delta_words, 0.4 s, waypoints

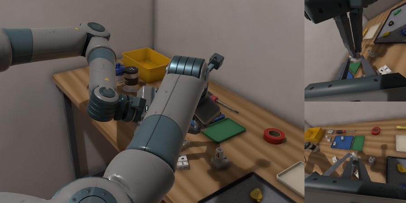R 127 454 718, 23 77 60, 61 37 -70, 20. L 119 478 745, 92 32 21, -5 63 -78, 44. Camera 1392, 0 49 87, 100 -1 0

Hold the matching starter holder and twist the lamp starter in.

R down 2 away 1 tipaway 5 cw 16 tipleft 12 close 19 L up 1 near 1 tipaway 0 close 10
